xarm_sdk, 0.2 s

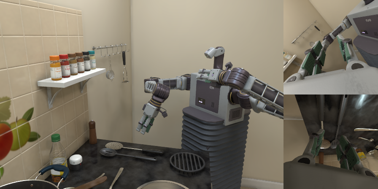R 652 66 152, 36 -18 -91, 81 54 22, 46. L 379 224 441, -19 -97 -12, -89 22 -40, 46. Camera 1219 1023 643, -49 -83 -26, -86 50 0
right.set_servo_cartesian([651.9, 65.7, 152.2, 166.6, 19.9, 119.1])
right.set_gripper_position(349)
left.set_servo_cartesian([378.9, 223.8, 441.4, -106.4, -65.1, -176.2])
left.set_gripper_position(350)

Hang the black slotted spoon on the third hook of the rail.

right.set_servo_cartesian([663.9, 93.2, 115.5, 172.9, 19.5, 126.7])
left.set_servo_cartesian([378.7, 224.0, 441.5, -106.3, -65.1, -176.2])
